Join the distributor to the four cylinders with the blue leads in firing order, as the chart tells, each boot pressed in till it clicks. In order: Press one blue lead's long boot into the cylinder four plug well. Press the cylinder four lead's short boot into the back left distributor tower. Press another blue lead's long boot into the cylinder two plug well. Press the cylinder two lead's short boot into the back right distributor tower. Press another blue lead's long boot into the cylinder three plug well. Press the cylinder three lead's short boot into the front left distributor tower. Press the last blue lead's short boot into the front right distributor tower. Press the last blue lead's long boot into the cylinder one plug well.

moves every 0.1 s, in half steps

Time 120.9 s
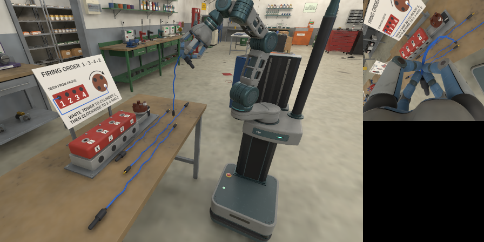C529 R503545480436577500574562474008t500484654i509500653m500510651r482500655e598530490

B510500502
B510500502
B510500502
B510500502
B510500501
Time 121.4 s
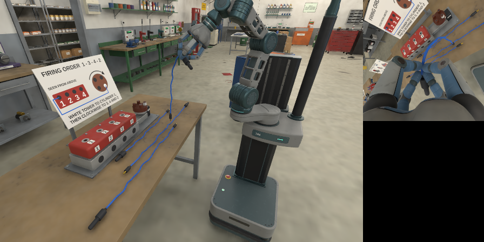C529 R500545475436577500574562475008t500484654i509500653m500510651r482500655e595530485

B509500501
B508500501
B507500501
B505500501
B504500500
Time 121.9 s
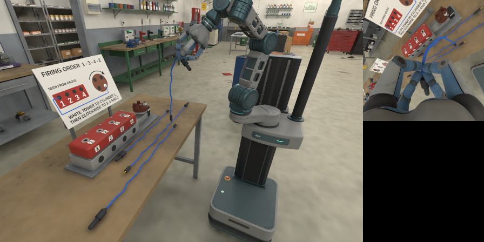C529 R499545470436577500574562475008t500484654i509500653m500510651r482500655e593530482

hold
hold
B501500500
B503500501
B504500501
